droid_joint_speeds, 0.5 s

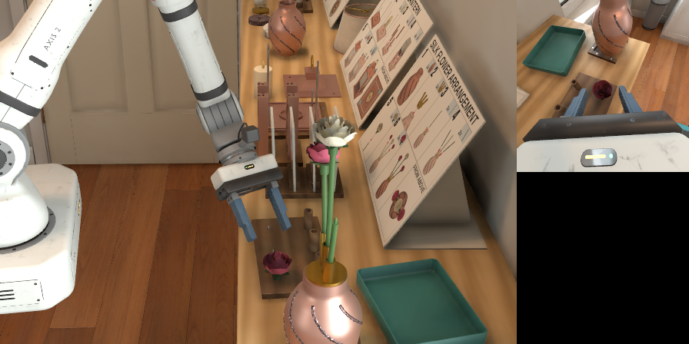R joints -13 31 131 98 -47 -27, 500 -64 860, 28 -68 -68, -92 -40 3, 58. Torso joints 456. Base. Camera 327 -1159 1613, 12 86 -50, 99 -14 0

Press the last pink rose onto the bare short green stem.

[-0.03, 0.10, -0.01, -0.03, 0.04, 0.14, 0.47, 0.000, 0.000, 0.000, 0.000]
